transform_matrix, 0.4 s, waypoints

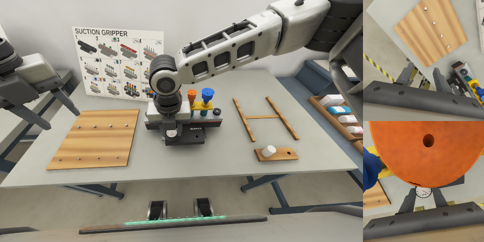R 337 17 79, 0 0 -100, 0 -100 0, 40. L 313 272 204, 0 0 -100, 64 -77 0, 51. Base. Head -3 52. Camera 115 -4 423, 61 -3 -79, -5 -100 0
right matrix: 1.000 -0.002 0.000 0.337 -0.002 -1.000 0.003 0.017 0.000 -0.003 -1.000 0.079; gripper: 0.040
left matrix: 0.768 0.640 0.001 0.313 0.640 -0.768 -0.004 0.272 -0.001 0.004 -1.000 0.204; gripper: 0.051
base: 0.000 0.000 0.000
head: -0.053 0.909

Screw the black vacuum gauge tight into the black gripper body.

right matrix: 0.996 -0.093 0.002 0.337 -0.093 -0.996 0.003 0.017 0.002 -0.003 -1.000 0.077; gripper: 0.030
left matrix: 0.769 0.640 0.002 0.313 0.640 -0.769 -0.004 0.272 -0.001 0.004 -1.000 0.204
head: -0.053 0.908
